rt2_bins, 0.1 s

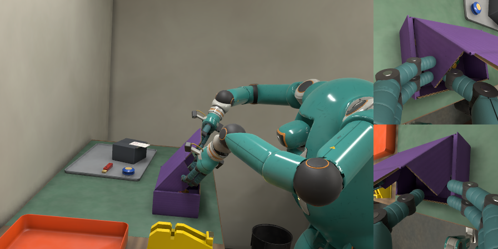R 459 -124 163, 42 56 -72, 9 -81 -58, 30, tips 0 -24 146, 12 23 147, -12 23 147. L 481 96 136, 46 -53 -72, -16 -84 51, 2, tips 0 10 145, 12 -8 146, -12 -10 147. Base. Camera 498 1186 548, 0 -97 -22, -100 -2 8

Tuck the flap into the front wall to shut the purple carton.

0 128 124 133 140 144 123 195 128 128 128 128 128 128 128 128 128 128 128 128 128 128 128 255 128 128 128 128 128 128 128 128 128 128 128 128
